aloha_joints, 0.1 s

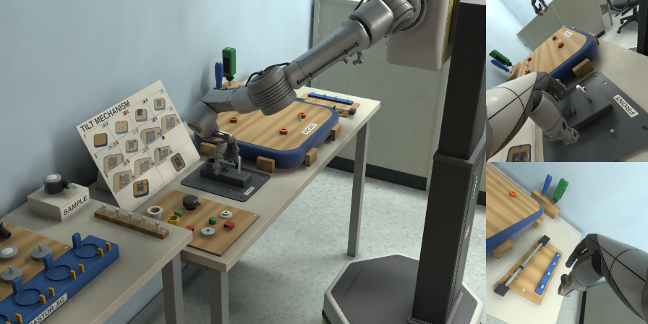R joints -20 59 -12 130 24 -56 41, 424 -432 171, 0 0 -100, 100 1 0, 7, tips 17 34 123, 18 68 124, 7 47 80, -11 43 71. L joints 37 57 -61 84 107 -52 -77, 547 325 46, -1 0 -100, 0 100 0, 79, tips 11 -4 134, 25 -101 136, 6 -98 135, -11 -98 131. Torso joints 869. Base. Camera -458 1999 1116, 43 -77 -48, -87 -49 0
[0.644, 0.996, -1.065, 1.464, 1.864, -0.911, -1.349, 0.76, 0.011, -0.004, 0.134, 0.025, -0.101, 0.136, 0.006, -0.098, 0.135, -0.011, -0.098, 0.131, -0.351, 1.023, -0.204, 2.271, 0.415, -0.978, 0.712, 0.07, 0.017, 0.034, 0.123, 0.018, 0.068, 0.124, 0.007, 0.047, 0.080, -0.011, 0.043, 0.071, 0.869, 0.000, 0.000, 0.000]

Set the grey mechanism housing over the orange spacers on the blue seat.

[0.629, 0.957, -1.063, 1.406, 1.858, -0.908, -1.388, 0.70, 0.011, -0.007, 0.134, 0.025, -0.096, 0.136, 0.006, -0.094, 0.135, -0.011, -0.095, 0.131, -0.351, 1.023, -0.204, 2.271, 0.415, -0.978, 0.712, 0.07, 0.017, 0.034, 0.122, 0.018, 0.067, 0.124, 0.007, 0.047, 0.079, -0.011, 0.044, 0.071, 0.869, 0.000, 0.000, 0.000]
